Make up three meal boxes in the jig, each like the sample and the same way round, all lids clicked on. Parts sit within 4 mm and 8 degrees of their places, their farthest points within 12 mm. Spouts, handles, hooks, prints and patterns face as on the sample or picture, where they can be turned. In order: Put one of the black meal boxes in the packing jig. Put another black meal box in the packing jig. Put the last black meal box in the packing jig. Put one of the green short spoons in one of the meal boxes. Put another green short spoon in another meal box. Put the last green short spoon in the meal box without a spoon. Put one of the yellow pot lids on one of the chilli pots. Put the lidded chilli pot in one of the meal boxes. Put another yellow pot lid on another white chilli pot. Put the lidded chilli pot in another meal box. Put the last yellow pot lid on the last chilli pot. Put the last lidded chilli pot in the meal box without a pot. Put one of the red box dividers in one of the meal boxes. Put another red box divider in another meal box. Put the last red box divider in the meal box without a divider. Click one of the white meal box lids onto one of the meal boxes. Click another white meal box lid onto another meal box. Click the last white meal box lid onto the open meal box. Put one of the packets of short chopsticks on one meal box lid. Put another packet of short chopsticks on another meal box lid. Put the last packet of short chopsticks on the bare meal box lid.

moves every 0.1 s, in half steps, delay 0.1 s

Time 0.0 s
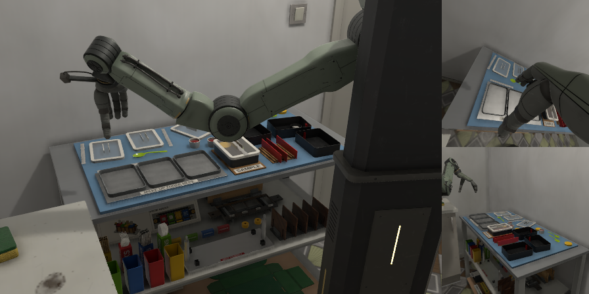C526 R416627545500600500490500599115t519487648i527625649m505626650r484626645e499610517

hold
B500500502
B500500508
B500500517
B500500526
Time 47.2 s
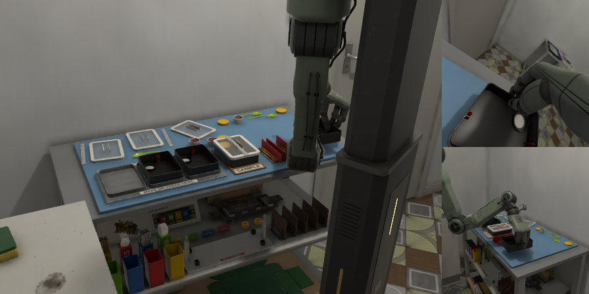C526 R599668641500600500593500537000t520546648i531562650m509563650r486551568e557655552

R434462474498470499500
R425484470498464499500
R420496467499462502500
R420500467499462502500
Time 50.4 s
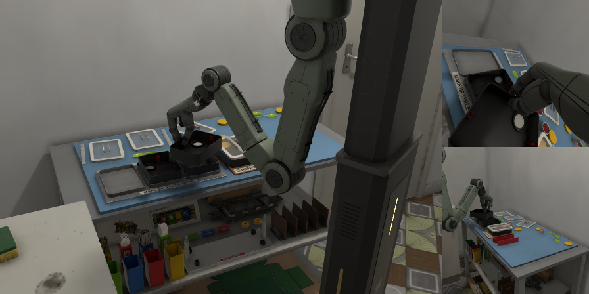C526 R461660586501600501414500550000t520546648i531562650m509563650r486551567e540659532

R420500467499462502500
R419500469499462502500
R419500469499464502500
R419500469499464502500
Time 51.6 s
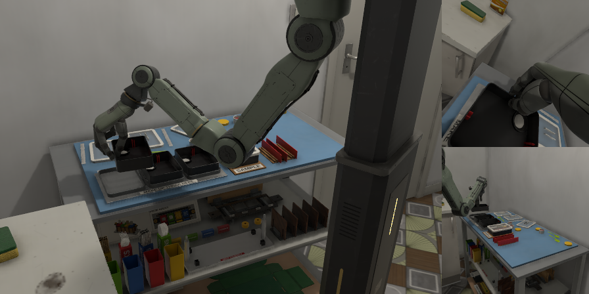C526 R409662565500600501405501468000t520546648i531562650m509563650r486551567e505646545

R462558485499482502500
R484550495
R496532500
R500512500499500502500
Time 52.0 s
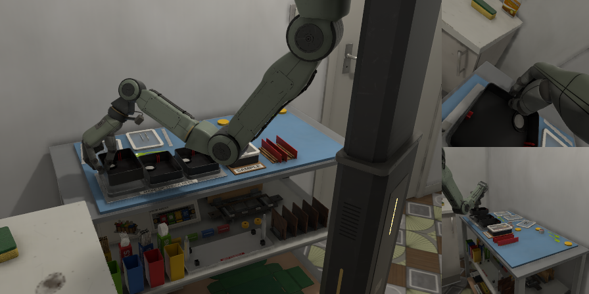C526 R402673562500600500409500458000t520546648i531562650m509563650r486551567e501644545

hold
hold
R500506500500502504500
R500510500500502507500
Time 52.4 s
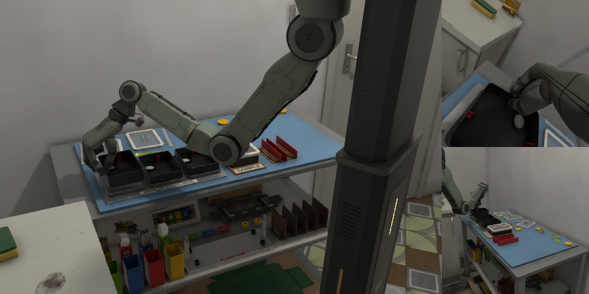C526 R402674562499600500409499459000t520546648i531562650m509563650r486551567e502644545

R500512500502504508500
R498512499
R501516498
R504518498
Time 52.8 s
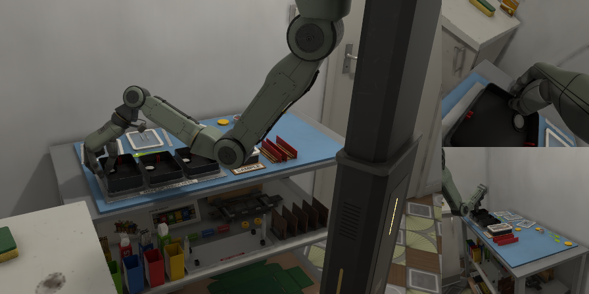C526 R402677562495600501408496460000t520546648i531562650m509563650r486551567e505646544

R503522499499500495500
R497522501498500492500
R496512502499500495500
hold
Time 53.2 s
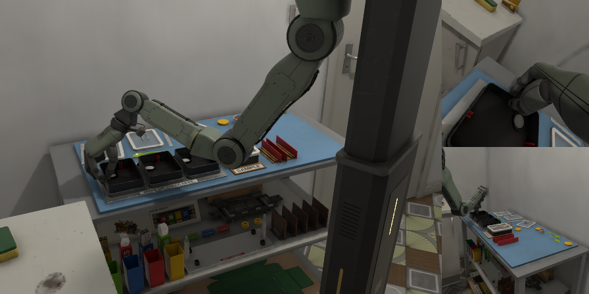C526 R402681562499600500408499460000t520546648i531562650m509563649r486551567e504646544

Ri499494498
R501502498
hold
hold
Rt501507498i499497499m499497499
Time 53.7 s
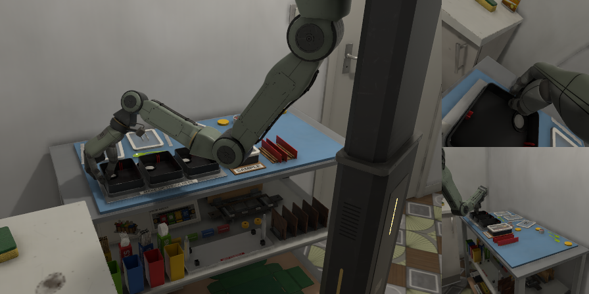C526 R402681562499600500408499460000t520546648i531562650m509563649r486551567e504646544

Rt499500500i499500500m500499500
Rt500499500i500501500m500501500
Ri500501500
Rt500500499i500501500m500502500
Rt500499500i500502500m500502500
Rt500495500i500505500m500507500r500500501
Rt500493500i500509500m500511500r500498506
Rm500511501r500499506
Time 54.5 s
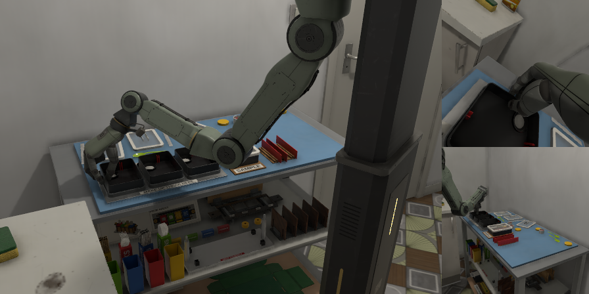C526 R402681562499600500408499460004t519543648i531565650m508565649r486551568e504646544

Rt500498501m500504501r500499506
Rt500501501m500499501r500499506
Rt500503500m500498500r500499505
Rt500502500r500499504
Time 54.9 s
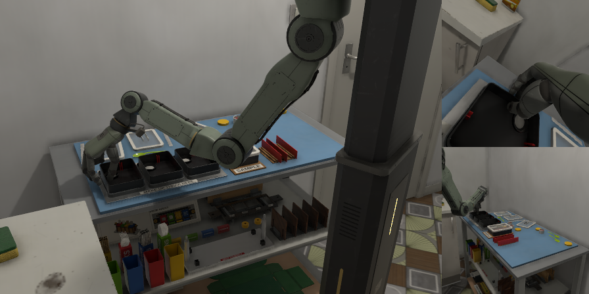C526 R402681562499600500408499460016t519538649i531573650m508574650r486549576e504646544

hold
hold
R500486500r500500501
R500468500
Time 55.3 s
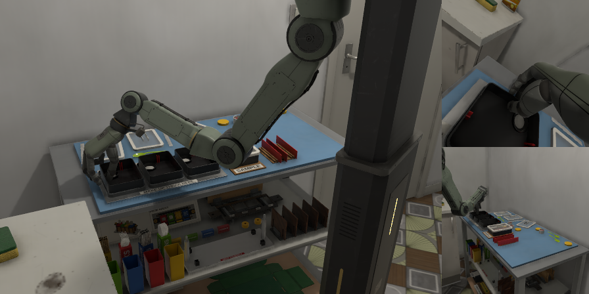C526 R402681562499600500408499460014t519539649i531573650m508573650r486549579e504646544

R499450502
R500440500
R500434500
R500438500
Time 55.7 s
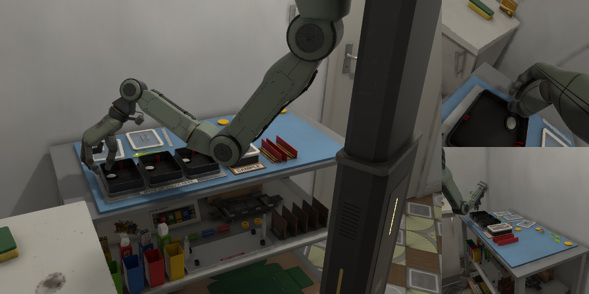C526 R402668562499600500408499460015t519539649i531573650m508573650r486549580e501643546

R500452500
R500466500
R500482500
hold
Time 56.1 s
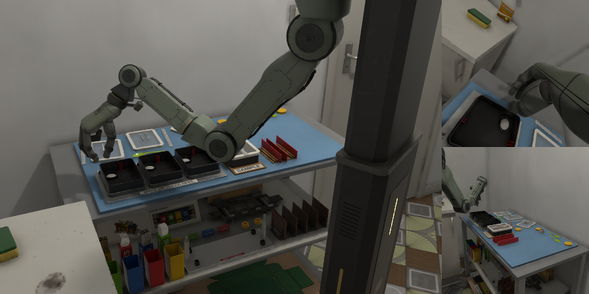C526 R402660562499600500408499460015t519539649i531573650m508573650r486549580e498642547

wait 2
Rt500499500i500502500m500499500
Rt500488502i499515503m499491493
Rt499469503i495533503m498479471
Rt500456500i492543500m499482454
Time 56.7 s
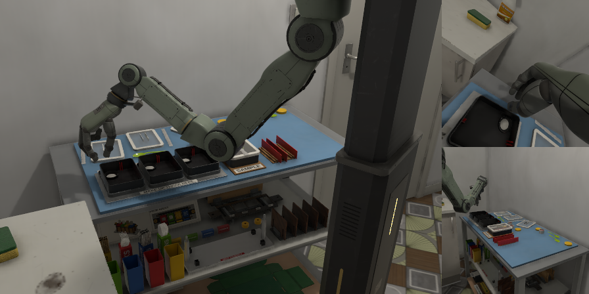C526 R402660562499600500408499460018t519537649i531577651m508571648r486549580e498641547

Rt501463498i493535496m500492453
Rt501475495i493521495m501499472
Rm501499488
Rm501499494
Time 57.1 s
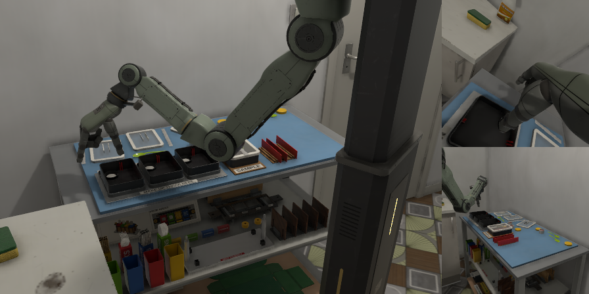C526 R402660562499600500408499460076t520492649i523623650m507553595r486549580e498641547

hold
R507500508500504500500t500508501i500497501m500501498
R520502521500508500500t500512502i500493502
R540504539500514500500t500514501i500490501
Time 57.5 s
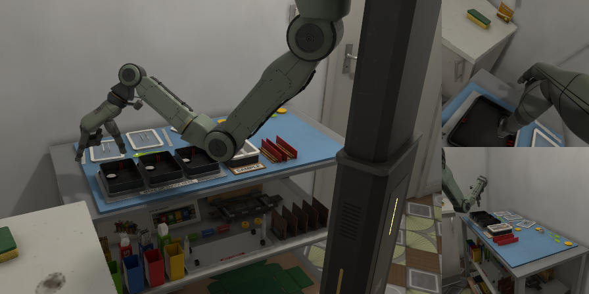C526 R403660563499600500407499462078t520491648i520624649m508552590r486549580e499642547

R557504556500520500500t499512500i499489500
R568504570500524500500t499511500i499490500
R574506575501526498500t500510500i500490500
R574508575501528498500t500510500i500490500
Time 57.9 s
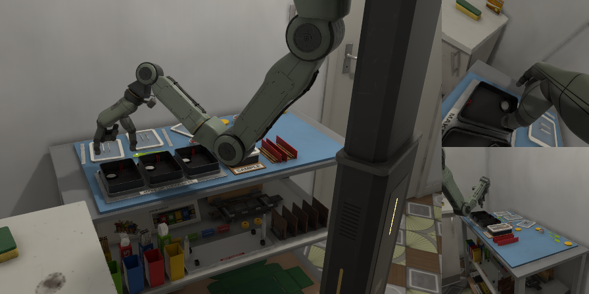C526 R414660574498600500403498475057t519505649i519611650m508553590r486549580e507646549

R574508575499528497500t500511500i500489500
R576506576499526497500t500510500i500489500
R576506576501526498500t500510500i500489500
R576506576501528498500t500509500i500489500
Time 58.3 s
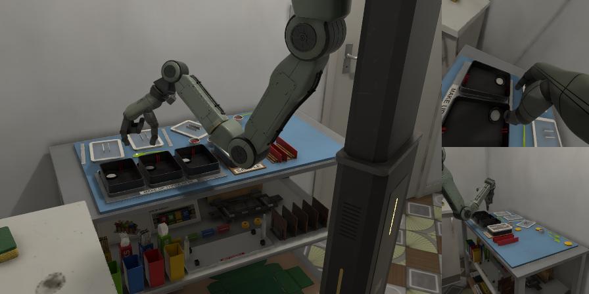C526 R430662591499600499400499495038t519518649i519598650m508553590r486549580e517650551

R574506575501528498500t500509500i500489500
R573506577501528498500t500509500i501489500
R574506575501528498500t500510500i501489500
R574506575501526498500t500509500i500494500
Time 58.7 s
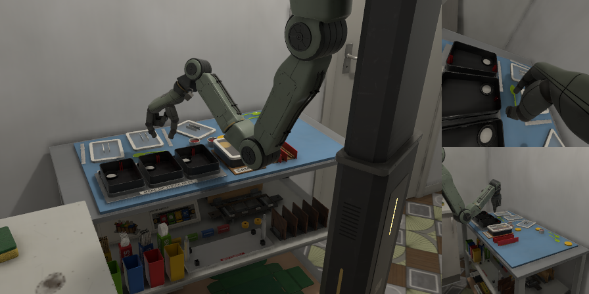C526 R449663610499600500402499520018t519530649i520583650m508552590r486549580e527652553

R573506577501526498500t500504500i500494500
R575506578501528498500t500499500i500498500
R576504576501528498500t501503499i501493499m500500499r500500499
R574504575501528498500t500501500i500498500m500499500r500499500
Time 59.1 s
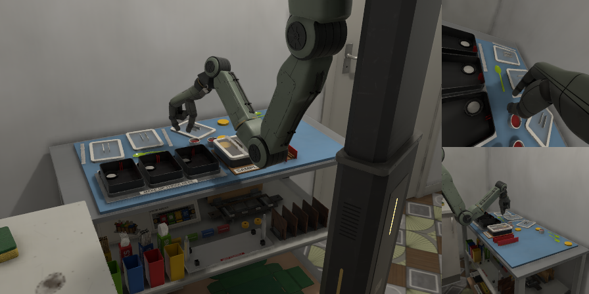C526 R464664625499600500407500537010t519536649i521576650m508553590r486549580e531652556

R574506575501528498500t500503499i500497499m500500499r500500499
R574506575503528499500t501506498i501494498m500500498r500500498
R574506575503526499500t500501500i500501500m500501500r500501500
R574506575501526498500t500499501m500500501r500500501
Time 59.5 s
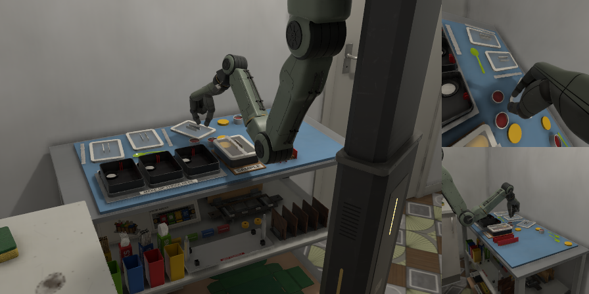C526 R480666642499600500417499556004t520539648i521572649m508552589r486548579e536651560

R573506577501528498500
R573506577501528498500
R574506575501528498500
R574504575500528500500
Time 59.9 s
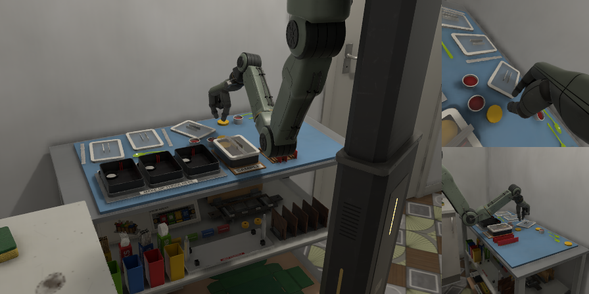C526 R499667661500600499432500574006t520538649i521574650m508552589r486548580e541648568

R574504575502528501500
R574504575503526499500
R574506575501526498500
R573506577501528498500
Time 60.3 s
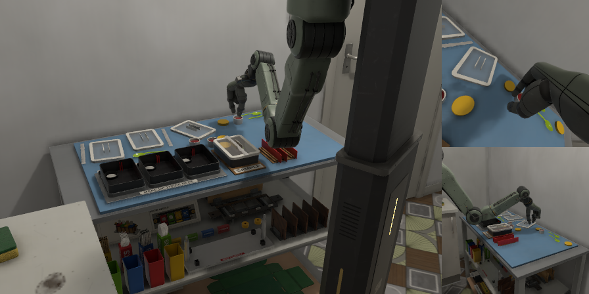C526 R514668675499600499447500585006t520538649i521574650m508552590r486548580e544645574

R573504577503528499500
R575504578503528499500
R573504577501528498500
R571508573501528498500
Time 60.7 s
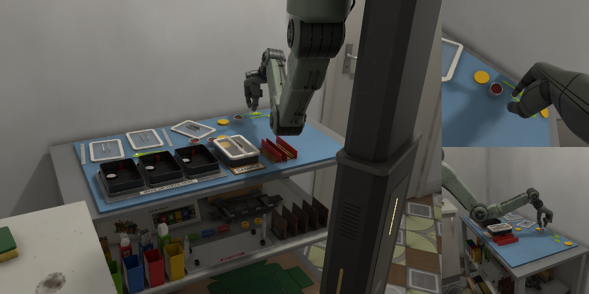C526 R530670692499600499466500594006t520538649i521574650m508552590r486548580e549639584

R568512570503526499500
R553518556503520499500
R531526534504512498500
R512524516
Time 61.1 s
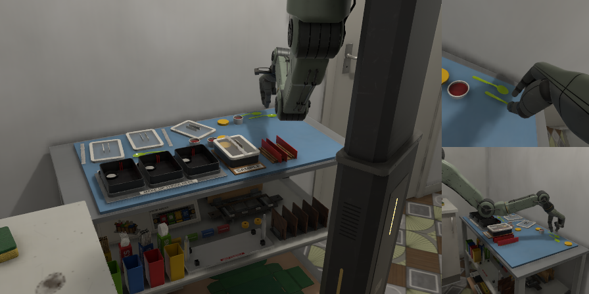C526 R545673707499600499484501599006t520538649i521574650m508552590r486548580e553630594

R501512503501502498500
R497502501
hold
hold
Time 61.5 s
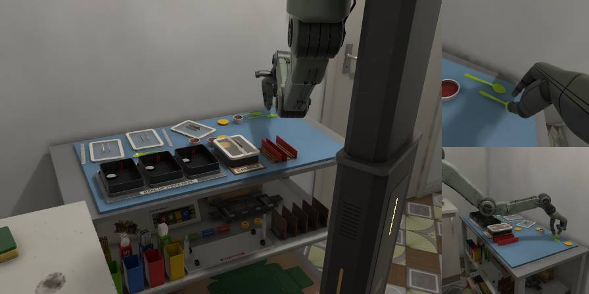C526 R547676709500600500487500599006t520538649i521574650m508552590r486548580e553629595

R498518499
R498534499
R498540499
R500536500
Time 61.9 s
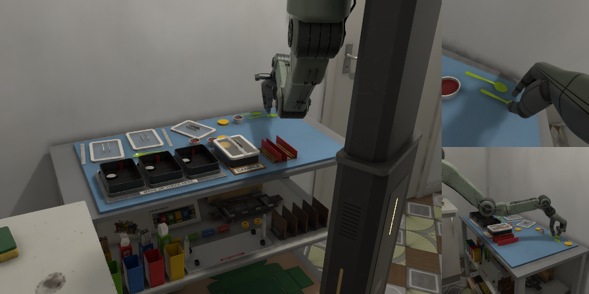C526 R547680709500600499487501599006t520538649i521574650m508552590r486548580e553630595

R501534498
R501528498
R500516500
Ri500502501
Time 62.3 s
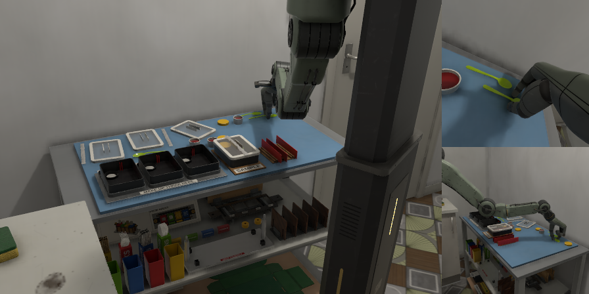C526 R547686709500600500487500599006t520537649i521573650m508552590r486548580e553630594

hold
Ri499502501
hold
R499506497t499501500i499503501
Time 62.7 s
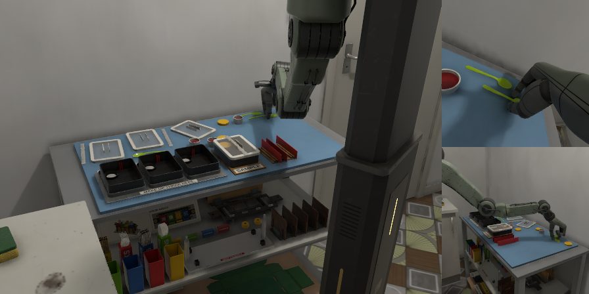C526 R547686709500600500487500599006t520537649i521573650m508552590r486548580e553630594

R499500497i499504501
R500500500i499504500
R500500500
hold
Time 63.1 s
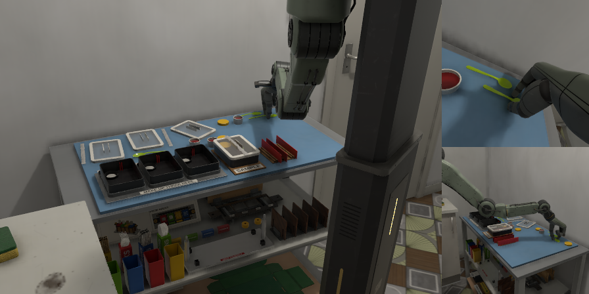C526 R547686709500600500487500599007t519538649i521575650m508552590r486548580e553630594

R500502500t500503500i500499500
Rt500506500i500496500
Ri500495500
Rt501506500i501494500
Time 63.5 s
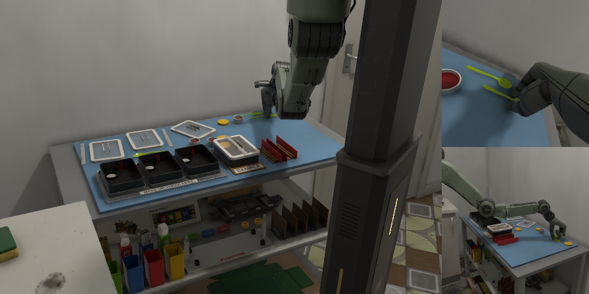C526 R547686709500600500487500599002t519542649i521574651m508552590r486548580e553630594

Rt500505500i501493500
Rt500505500i501493500
Rt500505500i501492500
Rt500501499
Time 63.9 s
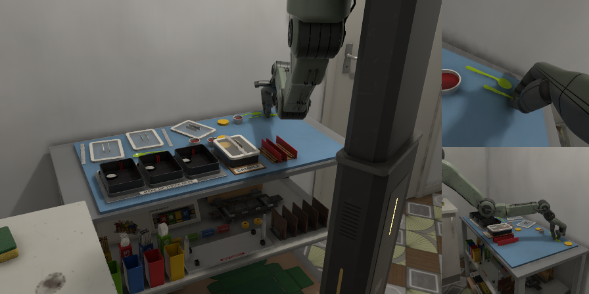C526 R547686709500600500487500599000t520547649i521570652m508552590r486548580e553630594

Rt500502499i501494498m500500499r500500499
Ri501496498m500500498r500500498
Rm500500497
Rr500500498
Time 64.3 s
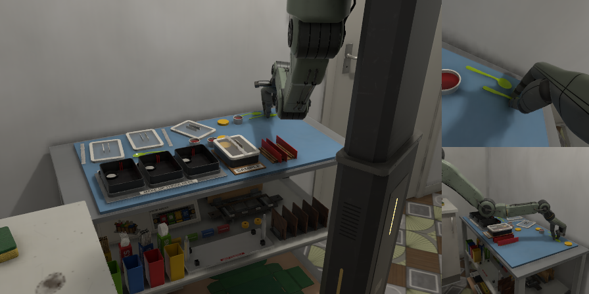C526 R547686709500600500487500599000t519546649i522569651m508553588r486548578e553630594

hold
hold
R499494497
R499484497
R499472502
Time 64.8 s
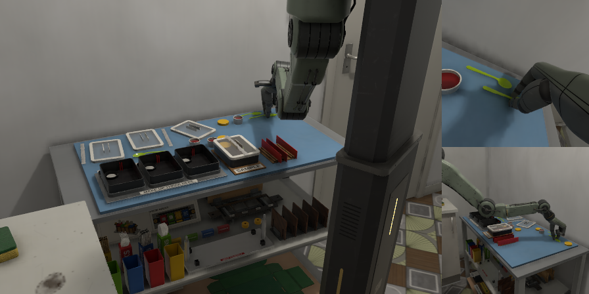C526 R547685709500600500487500599000t519546649i522569651m508552587r486548577e553631594

R499462502
R500444500
R497428494500498500500
R485428478500492500500
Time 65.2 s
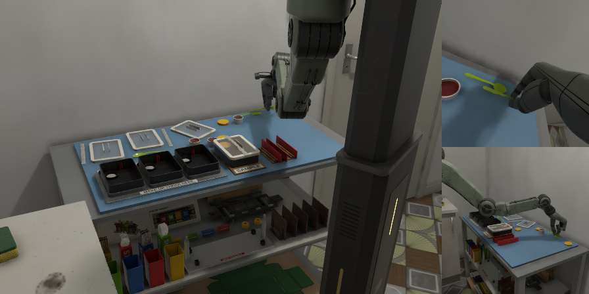C526 R547675709500600500486500599000t519546649i522569651m508552587r486548577e553630594

R471440455500486500500
R457462435500480500500
R447482420497474501500
R442494413497470501500
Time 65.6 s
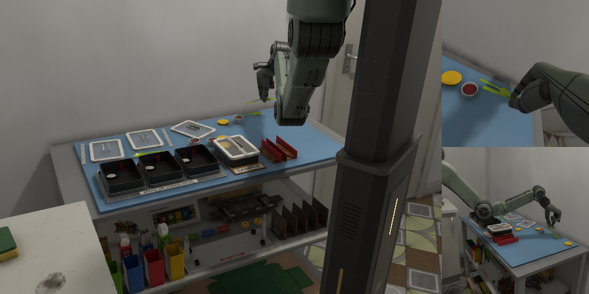C526 R538663696500600501472499596000t519546649i522569651m508552586r486548577e551637587

R442496413497470501500
R442496413497470501500
R442496413497470501500
R440498412497470501500
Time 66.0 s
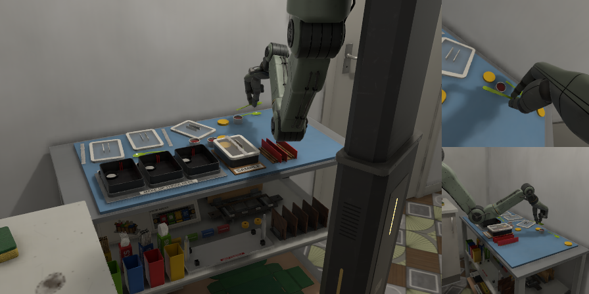C526 R527662679501600501454499589000t519546649i522569651m508552586r486548577e549643579

R440498412497470501500
R442498413497470501500
R442496413497472501500
R442496413497472501500
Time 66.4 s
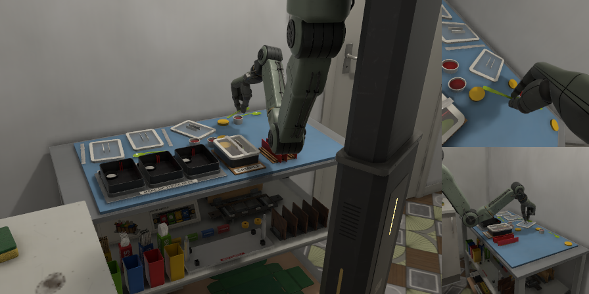C526 R514661660501600501436499577000t519546649i522569651m508552586r486548577e546649568

R442496413497470501500
R442496413497470501500
R442496413497470501500
R442498413497470501500
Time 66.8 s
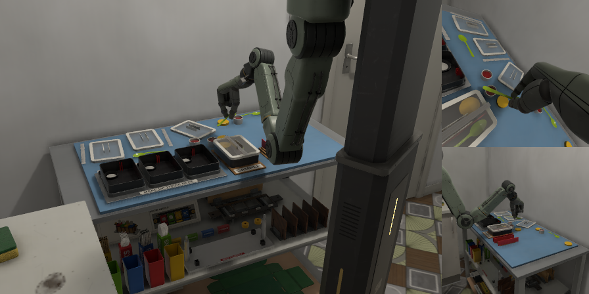C526 R502660641501600501421500561000t519546649i522569651m508552586r486548577e544653559

R440496412497470501500
R440496412497470501500
R442498413497470501500
R442504413497472501500
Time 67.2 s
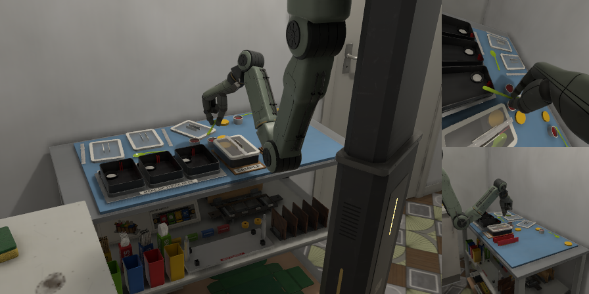C526 R489659622501600501409500542000t519546649i522569651m508552586r486548577e541655552

R444512417499472502500
R453536429499476502500
R463554444497482501500
R479556469497488501500
